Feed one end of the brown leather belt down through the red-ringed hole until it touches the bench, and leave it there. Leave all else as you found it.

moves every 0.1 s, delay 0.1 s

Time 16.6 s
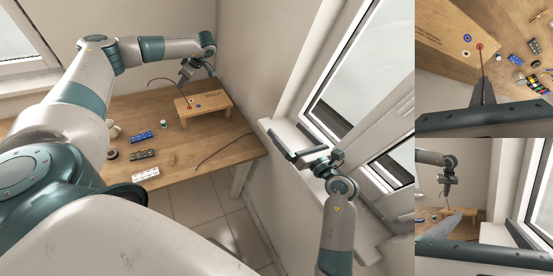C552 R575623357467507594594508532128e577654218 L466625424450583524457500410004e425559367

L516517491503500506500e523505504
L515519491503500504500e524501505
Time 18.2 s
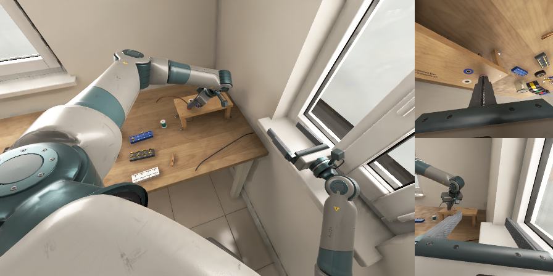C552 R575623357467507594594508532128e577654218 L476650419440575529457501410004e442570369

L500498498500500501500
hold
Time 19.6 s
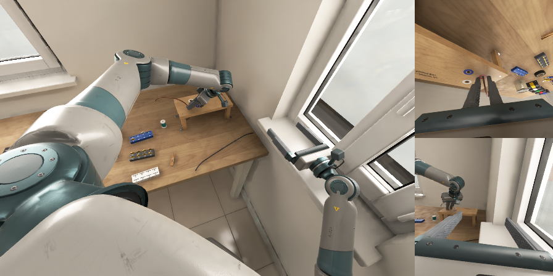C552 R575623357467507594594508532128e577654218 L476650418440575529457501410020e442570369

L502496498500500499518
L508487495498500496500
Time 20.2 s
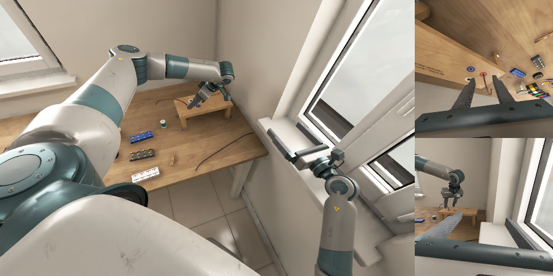C552 R575623357467507594594508532128e577653218 L481642416448581526457501410063e440566369

L537447480490500481506
L531454483492500484500
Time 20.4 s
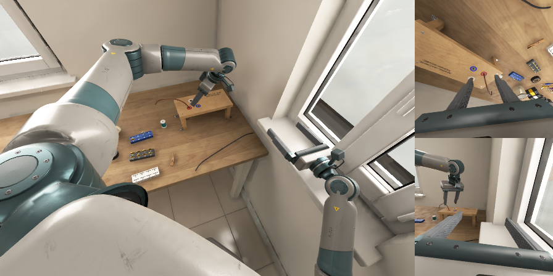C552 R575623357467507594594508532128e577654218 L487634413457588522457501410070e438562369

L524465487493500488500
L514479492
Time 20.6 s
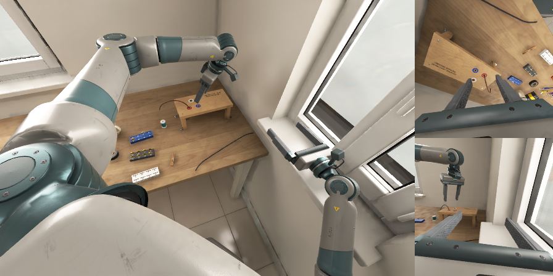C552 R575623357467507594594508532128e577654218 L492627411465592518457501410070e437559369

L507490495498500496500
hold
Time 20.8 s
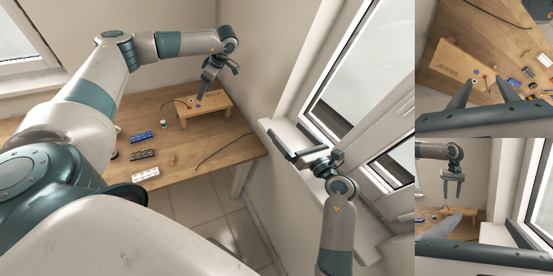C552 R575623357467507594594508532128e577654218 L495624409469594515457500410070e436557369

hold
hold
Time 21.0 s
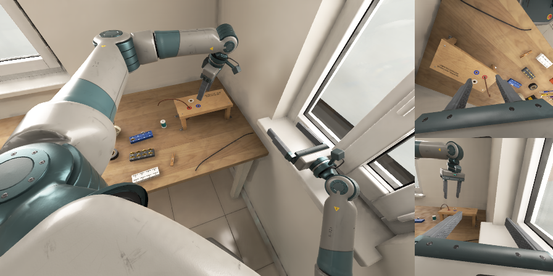C552 R575623357467507594594508532128e577654218 L495623409470594515457501410070e436557369

hold
hold
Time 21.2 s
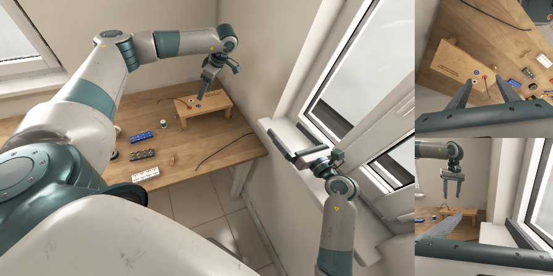C552 R575623357467507594594508532128e577654218 L495623409470594515457501410070e436557369

hold
hold
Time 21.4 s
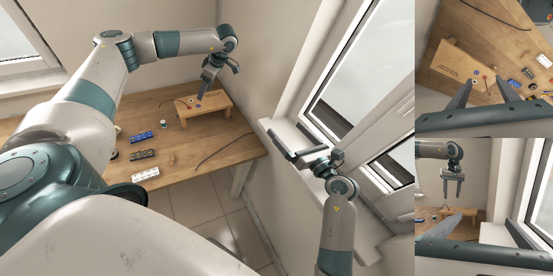C552 R575623357467507594594508532128e577654218 L495623409470594515457501410070e436557369

L500498499
hold
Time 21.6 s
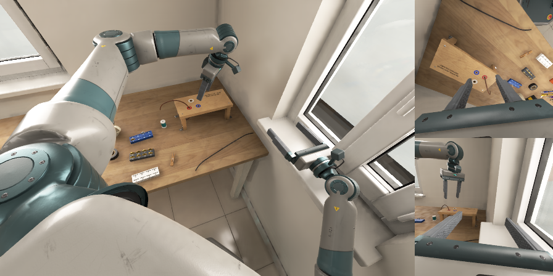C552 R575623357467507594594508532128e577654218 L495623409470594515457501410070e436557369

hold
hold
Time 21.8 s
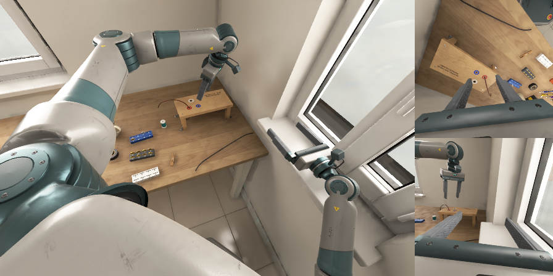C552 R575623357467507594594508532128e577654218 L495623409470594515457501410070e436557369

hold
hold
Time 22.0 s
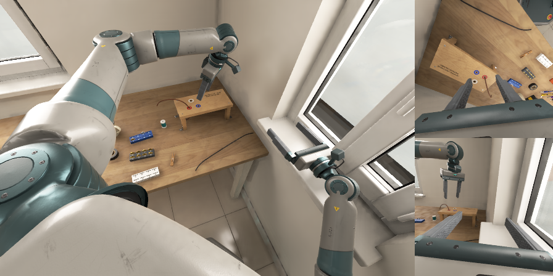C552 R575623357467507594594508532128e577654218 L495623409470594515457501410070e436557369

hold
hold
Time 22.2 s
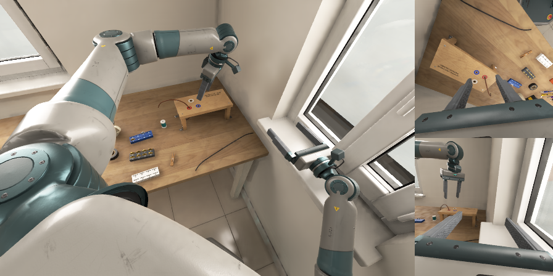C552 R575623357467507594594508532128e577654218 L495623409470594515457501410070e436557369

hold
hold
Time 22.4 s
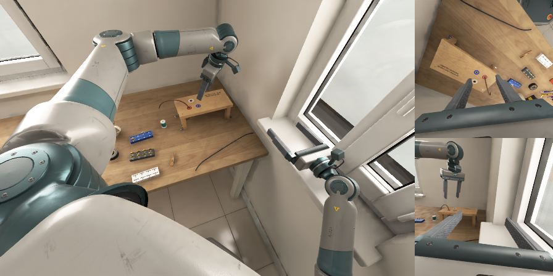C552 R575623357467507594594508532128e577654218 L495623409470594515457501410070e436557369

done
